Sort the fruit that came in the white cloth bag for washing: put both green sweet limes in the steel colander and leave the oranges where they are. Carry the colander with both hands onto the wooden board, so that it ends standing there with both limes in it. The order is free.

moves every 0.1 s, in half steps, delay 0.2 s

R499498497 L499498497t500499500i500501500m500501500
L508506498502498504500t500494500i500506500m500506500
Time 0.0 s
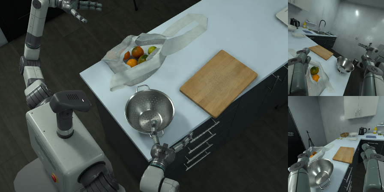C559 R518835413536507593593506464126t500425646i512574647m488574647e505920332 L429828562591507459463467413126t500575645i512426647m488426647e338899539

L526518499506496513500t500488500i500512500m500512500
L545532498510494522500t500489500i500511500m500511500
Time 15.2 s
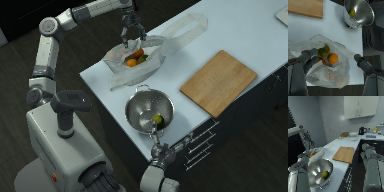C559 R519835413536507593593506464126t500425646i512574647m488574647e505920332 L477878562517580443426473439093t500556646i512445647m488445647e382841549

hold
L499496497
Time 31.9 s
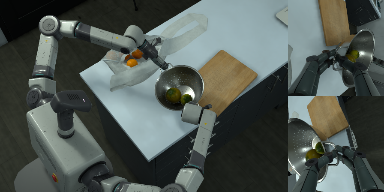C559 R553883462515584552540544419000t500496643i512505645m488504645e519824340 L519883525565571474541438433000t500503643i512495645m488497645e384836547

R591494555510488506500 L559496539493486496500
R583494553511488504500t500509496 L553496536494486494500e552518493
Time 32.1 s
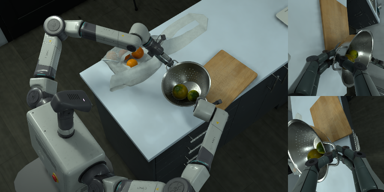C559 R563884468509583555542547423000t500496643i512505645m488504645e523828347 L526883529567570476544436437000t500503643i512495645m488497645e389836546

R571496546510490503500 L546496532494488494500
R558498536508492502500i500493497m500494497 L536500526496490495500
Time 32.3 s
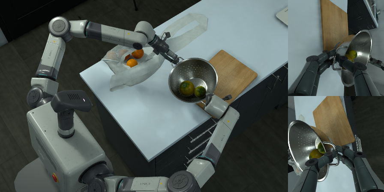C559 R572884474505581558544551426000t500496643i512504645m488504645e526832355 L532883533569569477546434441000t500503643i512495645m488497645e394838545

R543498530508494502500m500493497 L526498520498492496500
R525510517 L515510511499494497500
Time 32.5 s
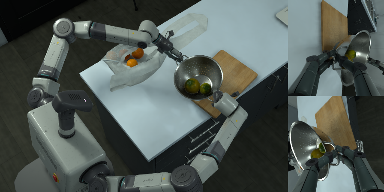C559 R579884479502580560546553429000t500496643i512505645m488504645e528836361 L537884536571567478547432444000t500503643i512495645m488497645e398839545

R510518506503498499500 L504520505
R503522502 L499524502
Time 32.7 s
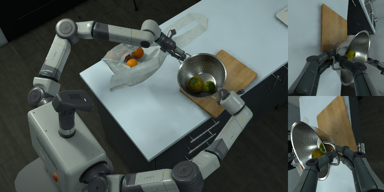C559 R582886481500579562547555430000t500497643i512504645m488504645e529839364 L539885538572567479548431446000t500503643i512495645m488497645e400840544

R501522503 L497524501
R506520506502500501500 L500524504498498499500
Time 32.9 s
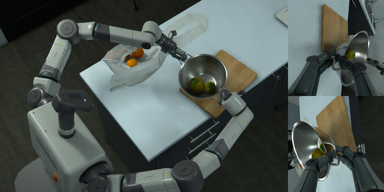C559 R583889481500578562547555431000t500497643i512505645m488504645e530841365 L540888538572566479548431446000t500503643i512495645m488497645e400841544

R514516512503498502500 L506518510
R519514516t500509495i500493497 L509516512498496499500i500507497
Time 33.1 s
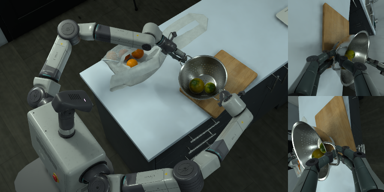C559 R584891482500578563547555431000t500497643i512504645m488504645e530842366 L540891538572566480548431447000t500503643i512496645m488497645e401842545

R519514516502498501500e507538543 L511516513
R513508510502498501500 L507512508
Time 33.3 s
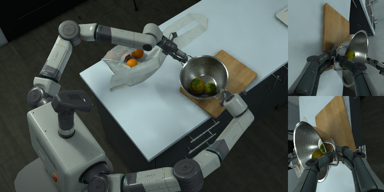C559 R586893484498577563547556432000t500497643i512504645m488503645e531844369 L542892540573565480548430447000t500503643i512496645m488497644e403843544

R503504502 L499502502501498498500
R497498498i500493497
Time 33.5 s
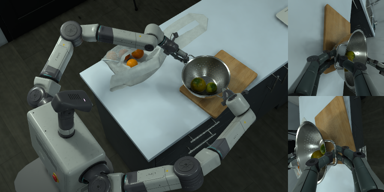C559 R588894486497577564548557433000t500497643i512504645m488503645e531847372 L544894541573565480549430448000t500504643i512496645m488497644e404843544

Rt500509496
hold
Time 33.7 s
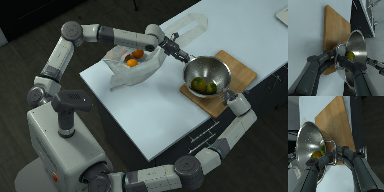C559 R588895486497577564548557433000t500497643i512504645m488503645e531848372 L544894541574565481549430448000t500504643i512496645m488497644e404843544

R497498498t500502499i500498499m500499500 Lt500498500i500501499m500501500
Rt500497501i500502501m500503501 Lt500504502i500497501m500497502
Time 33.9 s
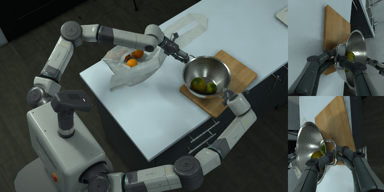C559 R588895486497577564548557433000t500497644i512504645m488503645e531848372 L543894541574565481549430448000t500504643i512496645m488497644e404843544

Rt500491501i500508501m500508501 Lt500510502i500491501m500491502
Rt500492501m500507501 Lt500512502i500489501m500489501
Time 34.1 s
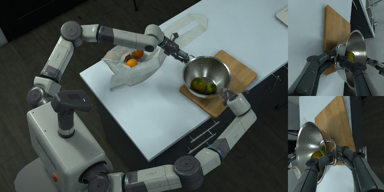C559 R588895486497577564548557433000t500495644i512504646m488504645e531848372 L543894541574565481549430448000t500505644i512495646m488496645e404843544

Rt500494501 Lt500509501
Rm500503501
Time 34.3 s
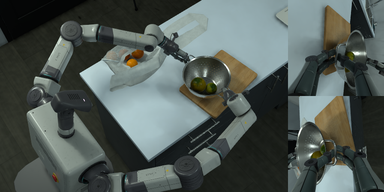C559 R588895486498577564548557433003t500489645i512509646m488509646e531848372 L543894541574565481549430448006t500512645i512489646m488490646e403843544

Lt500502500m500497500
Lt500502500
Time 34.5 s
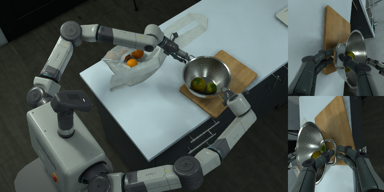C559 R588895486497577564548557433006t500487645i512512646m488511646e531848372 L543894541574565481549430448013t500516645i512485647m488486646e403843544

R497496498t500496500i500504500m500504500 L496496500t500507500i500495500m500495500
R499494495m500504500 L494494503t500512500i500492500m500492500
R500492493t500496500 L492492507t500513500
